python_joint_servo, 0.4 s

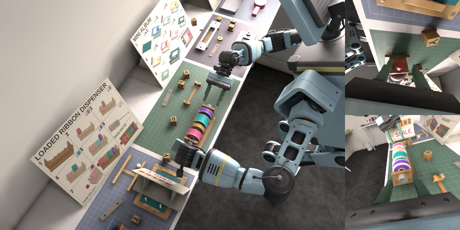R joints 86 -7 -67 76 -100 50 -36, 442 279 68, -13 87 -47, 99 14 -1, 52. L joints -41 80 66 94 -60 72 80, 407 542 70, 28 -50 -82, 96 13 25, 52. Torso joints 344. Base. Camera 104 1071 1235, 32 -45 -84, -83 -56 -1
right.servo_j([1.498, -0.130, -1.172, 1.323, -1.739, 0.864, -0.629])
right.gripper.move(0.052)
left.servo_j([-0.712, 1.389, 1.160, 1.637, -1.051, 1.252, 1.405])
left.gripper.move(0.052)
torso.move(0.344)
base.move(0.000, 0.000, 0.000)

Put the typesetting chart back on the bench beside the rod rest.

right.servo_j([1.509, 0.095, -1.133, 1.626, -1.724, 0.947, -0.510])
left.servo_j([-0.598, 1.397, 1.325, 1.579, -1.077, 1.518, 1.504])
